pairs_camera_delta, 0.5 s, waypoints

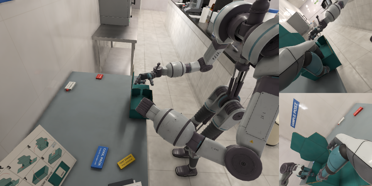R 36 -75 1188, -6 64 -76, -100 -6 3, 75, tips 22 -6 154, 21 124 155, 9 54 92. L 33 138 1014, -13 66 74, -6 74 -67, 1, tips 22 -43 153, 24 -72 153, 9 -57 76. Base. Camera 1575, 8 -77 -63

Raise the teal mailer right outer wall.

R: position x=+34 y=+17 z=+22 rotation rx=+13.5 ry=-6.3 rz=+16.7 grip=+10 thumb thumb_x=+0 thumb_y=-8 thumb_z=-2 index index_x=+0 index_y=+6 index_z=-2 middle middle_x=+0 middle_y=+0 middle_z=+0 | L: position x=+3 y=-61 z=-31 rotation rx=-0.8 ry=-6.5 rz=-7.4 grip=+20 thumb thumb_x=-1 thumb_y=+14 thumb_z=+0 index index_x=-2 index_y=-15 index_z=+1 middle middle_x=+0 middle_y=+1 middle_z=+9 | base forward=+0 left=+0 turn_left=+0.0
